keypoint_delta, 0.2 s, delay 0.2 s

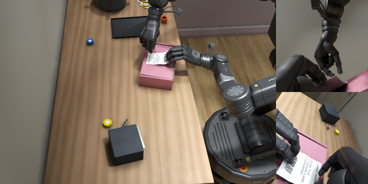R 68 924 994, 0 100 -1, -35 0 -94, 5, tips 15 32 124, 16 61 125, 6 43 74, -10 40 66, -21 39 60. L 148 937 962, -87 47 16, 48 88 -1, 0, tips 15 -45 123, 21 -56 125, 4 -58 124, -12 -54 121, -28 -56 109. Base. Camera 1836, 0 78 63, 100 0 0

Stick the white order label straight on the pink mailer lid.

R498527481499500496502500504t500500500i500501500m500500500r500500500l500500500 L500500500t500495498i500506498m500502499r500500500l500500500 B500500500
